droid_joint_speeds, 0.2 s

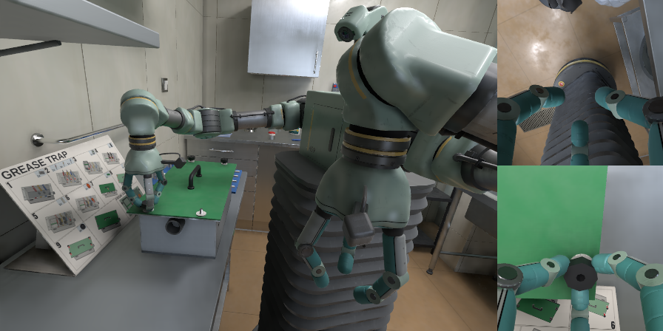R joints 81 6 -69 68 -156 134 143, 570 -9 175, -1 -1 -100, 70 72 -2, 25, tips 0 -20 146, 19 10 146, -18 10 145. L joints 105 87 -79 132 -125 139 -15, 287 409 275, 0 0 -100, 99 -17 0, 34, tips 0 25 147, 21 -13 146, -22 -13 147. Torso joints 433. Base. Camera 469 618 492, -24 -92 -32, -97 23 7

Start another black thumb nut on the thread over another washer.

[0.10, 0.02, -0.11, -0.02, 0.19, -0.09, 0.08, 0.83, 0.000, -0.054, 0.022, 0.057, 0.029, 0.025, -0.044, 0.040, 0.027, 0.00, 0.00, 0.00, 0.00, 0.00, -0.01, 0.00, 0.76, 0.000, 0.000, 0.000, 0.000, 0.000, 0.000, 0.000, 0.000, 0.000, 0.001, 0.000, 0.000, 0.00]
